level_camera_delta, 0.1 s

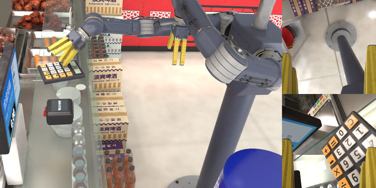R -310 785 1319, -66 58 -47, 21 75 63, 109. L 209 654 1200, 0 100 0, -7 0 100, 110. Camera 868, 6 58 81, 99 -10 0

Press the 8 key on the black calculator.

R501484500500500500501 L500500500
